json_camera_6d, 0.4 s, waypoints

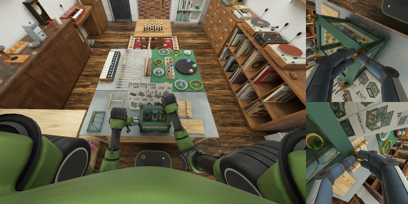R 133 36 863, 27 -7 96, 33 -93 -17, 6, tips 0 -11 144, 12 11 146, -12 14 146. L -115 162 786, 60 27 76, -76 50 42, 5, tips 0 11 145, 12 -10 145, -12 -11 146. Base. Camera 986, 0 -51 -86
{"right": {"position": [0.133, 0.036, 0.863], "rotation": [-0.903, -0.366, 0.226, 0.335, -0.928, -0.166], "gripper": 0.006, "thumb": [0.000, -0.011, 0.144], "index": [0.012, 0.011, 0.146], "middle": [-0.012, 0.014, 0.146]}, "left": {"position": [-0.115, 0.162, 0.786], "rotation": [0.262, 0.827, -0.498, -0.757, 0.496, 0.425], "gripper": 0.005, "thumb": [0.000, 0.011, 0.145], "index": [0.012, -0.010, 0.145], "middle": [-0.012, -0.011, 0.146]}, "base": [0.000, 0.000, 0.000]}

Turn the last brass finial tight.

{"right": {"position": [0.129, 0.029, 0.870], "rotation": [-0.127, -0.855, 0.503, 0.783, -0.398, -0.479], "gripper": 0.000, "thumb": [0.000, -0.008, 0.143], "index": [0.012, 0.008, 0.145], "middle": [-0.012, 0.011, 0.146]}, "left": {"position": [-0.112, 0.153, 0.794], "rotation": [-0.722, 0.595, -0.355, -0.546, -0.173, 0.820], "gripper": 0.000, "thumb": [0.000, 0.008, 0.144], "index": [0.012, -0.009, 0.145], "middle": [-0.012, -0.009, 0.145]}, "base": [0.000, 0.000, 0.000]}
